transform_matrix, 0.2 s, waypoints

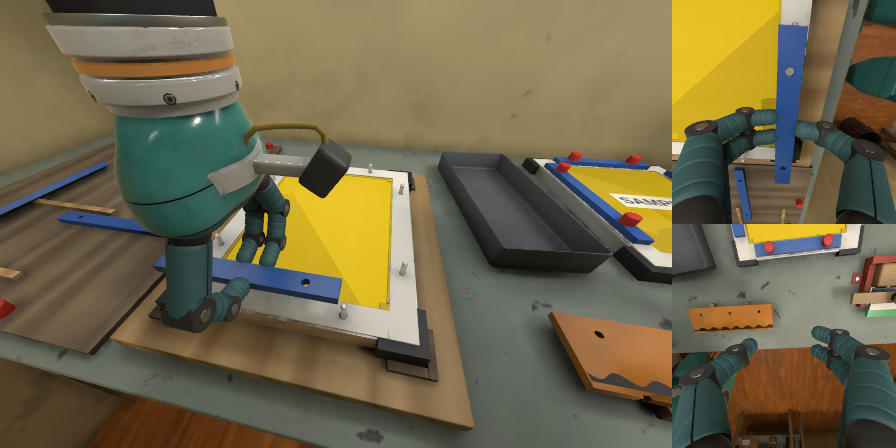R 335 -428 203, 0 0 -100, 1 -100 0, 60, tips 0 -39 145, 12 38 146, -12 38 146. L 295 117 73, 1 2 -100, -100 -1 -1, 14, tips 0 18 129, 12 -13 130, -12 -13 130. Base. Head 12 41. Camera 191 17 246, 74 15 -66, 20 -98 0
right matrix: 1.000 0.006 -0.003 0.335 0.006 -1.000 -0.004 -0.428 -0.003 0.004 -1.000 0.203; gripper: 0.060; thumb: 0.000 -0.039 0.145; index: 0.012 0.038 0.146; middle: -0.012 0.038 0.146
left matrix: 0.012 -1.000 0.009 0.295 -1.000 -0.012 0.018 0.117 -0.018 -0.010 -1.000 0.073; gripper: 0.014; thumb: 0.000 0.018 0.129; index: 0.012 -0.013 0.130; middle: -0.012 -0.013 0.130
base: 0.000 0.000 0.000
head: 0.201 0.722

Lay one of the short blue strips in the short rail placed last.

right matrix: 1.000 0.005 -0.003 0.334 0.005 -1.000 -0.003 -0.428 -0.003 0.003 -1.000 0.203; index: 0.012 0.038 0.147; middle: -0.012 0.038 0.147
left matrix: 0.003 -1.000 0.028 0.293 -1.000 -0.003 -0.001 0.086 0.001 -0.028 -1.000 0.073; gripper: 0.000; thumb: 0.000 0.001 0.118; index: 0.012 0.001 0.122; middle: -0.012 0.001 0.122
base: 0.000 -0.001 0.000
head: 0.203 0.705
